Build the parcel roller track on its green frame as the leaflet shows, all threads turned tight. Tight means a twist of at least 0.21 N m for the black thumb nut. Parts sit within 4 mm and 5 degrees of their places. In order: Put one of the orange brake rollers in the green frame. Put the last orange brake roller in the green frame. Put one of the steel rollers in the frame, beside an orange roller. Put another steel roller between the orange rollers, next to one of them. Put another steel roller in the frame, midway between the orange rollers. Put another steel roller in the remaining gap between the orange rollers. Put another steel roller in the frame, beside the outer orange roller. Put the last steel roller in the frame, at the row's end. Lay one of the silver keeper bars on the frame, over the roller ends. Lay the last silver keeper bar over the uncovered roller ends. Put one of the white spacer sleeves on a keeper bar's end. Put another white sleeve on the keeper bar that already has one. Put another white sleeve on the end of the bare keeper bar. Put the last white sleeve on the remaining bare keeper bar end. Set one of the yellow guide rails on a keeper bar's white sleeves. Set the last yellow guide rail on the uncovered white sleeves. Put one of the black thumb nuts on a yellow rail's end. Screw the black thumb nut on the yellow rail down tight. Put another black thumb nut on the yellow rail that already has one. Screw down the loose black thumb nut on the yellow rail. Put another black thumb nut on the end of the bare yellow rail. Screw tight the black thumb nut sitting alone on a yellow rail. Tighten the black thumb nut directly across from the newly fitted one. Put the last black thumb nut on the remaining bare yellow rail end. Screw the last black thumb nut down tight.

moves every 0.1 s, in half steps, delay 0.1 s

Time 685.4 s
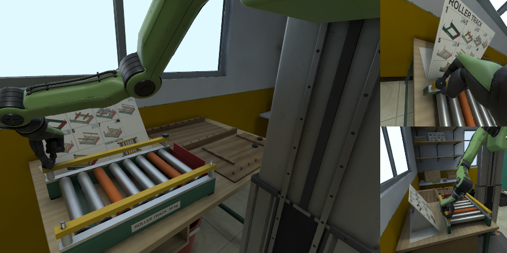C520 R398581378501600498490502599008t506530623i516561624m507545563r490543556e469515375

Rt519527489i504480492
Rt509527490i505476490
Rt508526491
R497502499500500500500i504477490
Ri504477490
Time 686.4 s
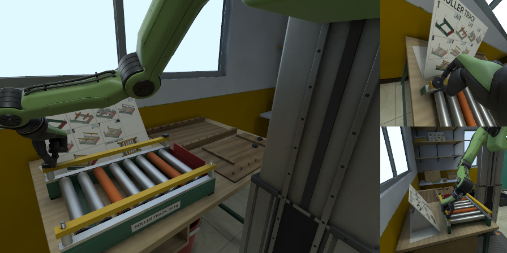C520 R400581378501600499498501600000t509537622i520556624m507545563r490543556e468515375

R488502495498498501500t505512496i500487495
Rt501501500i500499500
Rt500499500i500501500
Rt501498500i501502500
Rt502497500i501503500
Rt503491501i500507501m500499502r500499502
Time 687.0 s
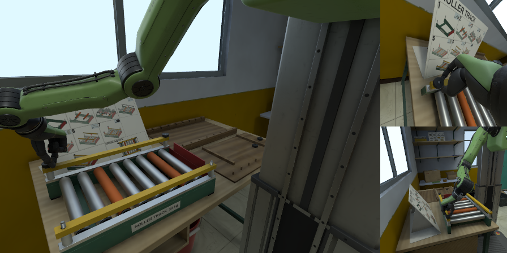C520 R399581378501600499498501600003t507534622i519559624m507545563r490543556e468515374

Rt506488501i499512501m500499506r500499505
Rt508488502i496513501r500497506
Rt508492501i496506500m500500506r500498506
Rt503499501i497500500m500500506r500499505
Rt500502500
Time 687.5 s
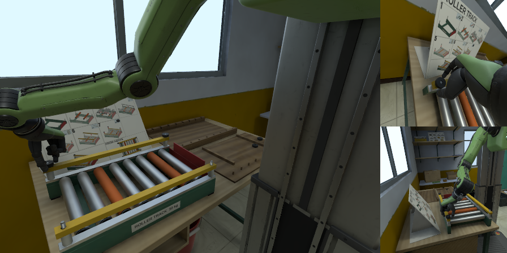C520 R398582377501600498497502600023t515520624i516573625m507544569r490540562e468515374

R501500502t499503500r500500502
Rt499502500i500499500
R500500500
hold
R496492497m499500501
